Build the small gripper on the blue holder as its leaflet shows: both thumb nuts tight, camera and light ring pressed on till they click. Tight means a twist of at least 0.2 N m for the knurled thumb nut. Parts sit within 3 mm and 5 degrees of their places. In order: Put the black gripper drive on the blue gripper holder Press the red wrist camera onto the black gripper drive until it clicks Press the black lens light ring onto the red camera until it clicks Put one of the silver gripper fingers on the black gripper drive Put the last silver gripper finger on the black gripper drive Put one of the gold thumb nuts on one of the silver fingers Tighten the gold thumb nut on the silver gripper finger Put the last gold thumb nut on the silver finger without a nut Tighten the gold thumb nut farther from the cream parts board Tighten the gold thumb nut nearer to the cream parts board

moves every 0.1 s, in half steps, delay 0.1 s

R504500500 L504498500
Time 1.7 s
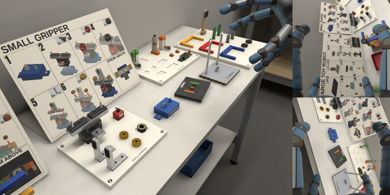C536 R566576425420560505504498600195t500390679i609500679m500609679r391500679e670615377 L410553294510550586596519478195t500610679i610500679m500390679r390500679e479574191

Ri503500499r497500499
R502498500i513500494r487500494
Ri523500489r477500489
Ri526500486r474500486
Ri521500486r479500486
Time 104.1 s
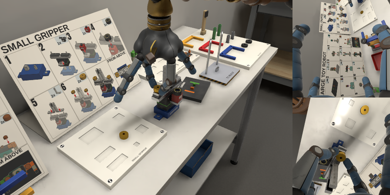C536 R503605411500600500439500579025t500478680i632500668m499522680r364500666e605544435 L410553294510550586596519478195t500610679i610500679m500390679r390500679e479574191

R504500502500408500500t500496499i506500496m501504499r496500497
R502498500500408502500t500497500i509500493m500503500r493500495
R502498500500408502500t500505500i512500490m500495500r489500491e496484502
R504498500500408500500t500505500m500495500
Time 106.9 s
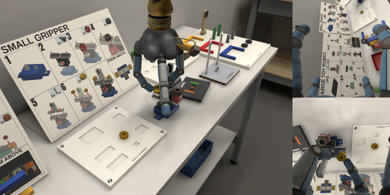C536 R504605412500600500401500484023t500479679i644500659m500522679r355500659e606538437 L410553294510550586596519478195t500610679i610500679m500390679r390500679e479574191

R502498500500560500500t500503499i497500502m500496498r503500502
R504498500500590500500t500503498i493500506r507500506
R504500500500594500500t500504498m500495498r507500506e495518494
R502498502500592500500i494500505r507500505
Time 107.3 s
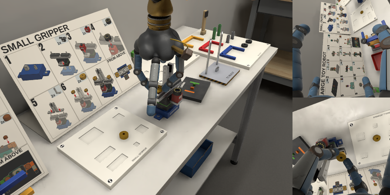C536 R504605411500600500404500526021t500480679i641500661m501521679r359500661e606539436 L409553294510550586596519478195t500610679i610500679m500390679r390500679e479574191

R502498500500592500500t500503499i493500505m498496498r507500505e495516494
R504498500500592500500i494500504r506500504
R502498500500592500500i495500503m498496498
R502500500500592500500e495522492
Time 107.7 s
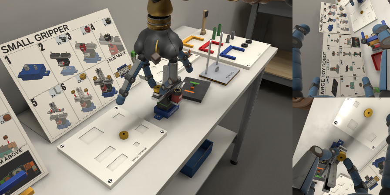C536 R504605411500600500445500584021t500480679i634500667m501520679r367500667e605543435 L409553294510550586596519478195t500610679i610500679m500390679r390500679e479574191

R504498502500592500500
R504498502500578500500t500502499m499497499e495518492
R504500500500512500500t500501500m500499500
R504498500500442502500t500499500i501500500m500501500e498484504
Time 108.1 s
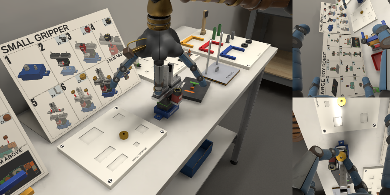C536 R504605412500600500501500600021t500480679i632500668m501520679r368500668e605548434 L409553294510550586596519478195t500610679i610500679m500390679r390500679e479574191

R504498500500412502500m500501500
R502498500500406500500t500498500m500502500e494476505
R502498500500406500500t500498500m500503500
R502498500500408500500t500497499m501503499e496478504
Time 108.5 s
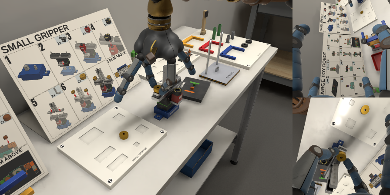C536 R504605412500600500439500579025t500477679i633500668m500522679r368500668e606544435 L410553294510550586596519478195t500610679i610500679m500390679r390500679e479574191

R504500500500408502500i503500498m500502500r497500498
R502498502500408502500t500498500i508500494r492500494
R504498500500408500500t500504500i513500490m500497500r487500490e494480503
R504498498500408500500m500495500
